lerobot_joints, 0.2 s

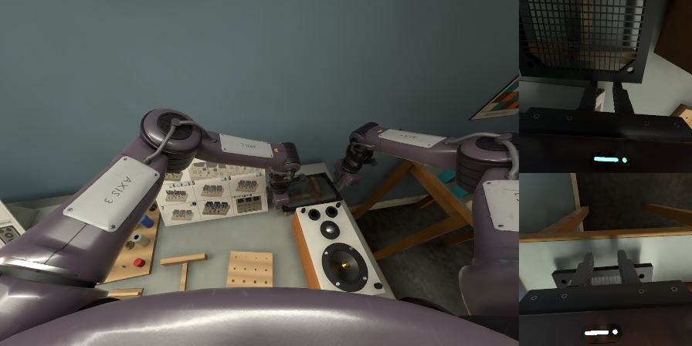R joints 89 39 -124 62 -59 16 16, 560 -352 862, -3 2 -100, -98 -21 3, 36. L joints 90 -9 -123 69 -60 12 92, 466 -70 871, -2 1 -100, -98 -20 2, 22. Torso joints 803. Base. Head 0 52. Camera 132 -3 1507, 61 0 -79, 0 -100 0
{"right_j1.pos": 88.9, "right_j2.pos": 38.8, "right_j3.pos": -124.1, "right_j4.pos": 62.4, "right_j5.pos": -59.1, "right_j6.pos": 16.2, "right_j7.pos": 15.6, "right_grip.pos": 32, "left_j1.pos": 90.5, "left_j2.pos": -9.1, "left_j3.pos": -122.8, "left_j4.pos": 68.9, "left_j5.pos": -59.7, "left_j6.pos": 12.4, "left_j7.pos": 92.5, "left_grip.pos": 20, "t1.pos": 802.8, "forward.pos": 0.0, "left.pos": 0.0, "turn_left.pos": 0.0, "pan.pos": 0.0, "tilt.pos": 51.9}

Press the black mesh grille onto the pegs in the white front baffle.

{"right_j1.pos": 88.6, "right_j2.pos": 38.4, "right_j3.pos": -124.1, "right_j4.pos": 61.4, "right_j5.pos": -59.1, "right_j6.pos": 17.2, "right_j7.pos": 14.9, "right_grip.pos": 32, "left_j1.pos": 89.9, "left_j2.pos": -11.1, "left_j3.pos": -123.6, "left_j4.pos": 63.1, "left_j5.pos": -61.4, "left_j6.pos": 16.4, "left_j7.pos": 90.2, "left_grip.pos": 33, "t1.pos": 802.8, "forward.pos": 0.0, "left.pos": 0.0, "turn_left.pos": 0.0, "pan.pos": -0.2, "tilt.pos": 51.8}
